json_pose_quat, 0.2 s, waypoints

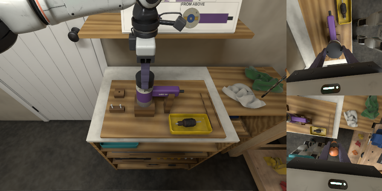R 403 -373 391, 0 0 -100, 0 -100 0, 32. L 488 -5 229, 1 0 -100, -100 0 -1, 67. Base. Head 0 52. Camera 145 0 564, 62 0 -79, 0 -100 0
{"right": {"position": [0.403, -0.373, 0.391], "rotation": [0.000, 1.000, -0.001, 0.000], "gripper": 0.032}, "left": {"position": [0.488, -0.005, 0.229], "rotation": [0.003, -0.709, 0.705, -0.003], "gripper": 0.067}, "base": [0.000, 0.000, 0.000], "head": [0.002, 0.908]}

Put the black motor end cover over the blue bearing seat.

{"right": {"rotation": [0.002, 1.000, 0.002, 0.000], "gripper": 0.000}, "left": {"position": [0.487, -0.004, 0.222], "rotation": [0.003, -0.707, 0.707, -0.002], "gripper": 0.057}, "head": [0.002, 0.905]}
